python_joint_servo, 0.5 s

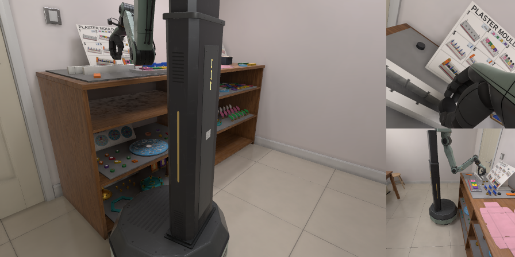R joints 38 14 118 11 -96 -13, 530 -278 979, 1 0 -100, 94 -34 1, 31, tips 20 30 149, 31 80 150, 8 81 149, -13 51 67. Torso joints 677. Base. Camera -483 756 1045, 41 -84 -35, -89 -45 2
arm.servo_j([0.662, 0.246, 2.065, 0.189, -1.681, -0.228])
arm.gripper.move(0.031)
arm.move_thumb(0.020, 0.030, 0.149)
arm.move_index(0.031, 0.080, 0.150)
arm.move_middle(0.008, 0.081, 0.149)
arm.move_ring(-0.013, 0.051, 0.067)
torso.move(0.677)
base.move(0.000, 0.000, 0.000)

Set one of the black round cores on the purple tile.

arm.servo_j([0.950, 0.267, 2.037, 0.348, -1.736, -0.439])
arm.gripper.move(0.017)
arm.move_thumb(0.022, 0.043, 0.146)
arm.move_index(0.030, 0.073, 0.148)
arm.move_middle(0.008, 0.076, 0.148)
arm.move_ring(-0.013, 0.052, 0.067)
